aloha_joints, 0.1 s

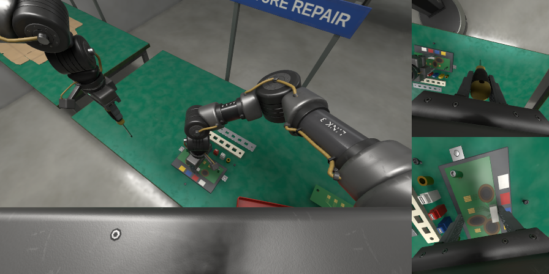R joints 72 -8 -117 83 -64 -16 127, 397 25 816, 0 0 -100, -81 58 0, 76. L joints 112 42 -120 117 -70 9 125, 471 301 1074, -1 0 -100, 60 80 0, 32. Torso joints 850. Base. Head 0 60. Camera 117 0 1529, 50 0 -87, 0 -100 0
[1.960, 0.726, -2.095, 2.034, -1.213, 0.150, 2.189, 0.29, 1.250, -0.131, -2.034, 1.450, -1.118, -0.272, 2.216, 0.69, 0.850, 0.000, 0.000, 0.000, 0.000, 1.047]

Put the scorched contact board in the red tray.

[1.960, 0.726, -2.095, 2.035, -1.214, 0.150, 2.190, 0.00, 1.264, -0.128, -2.021, 1.473, -1.135, -0.269, 2.235, 0.64, 0.850, 0.000, 0.000, 0.000, 0.000, 1.047]
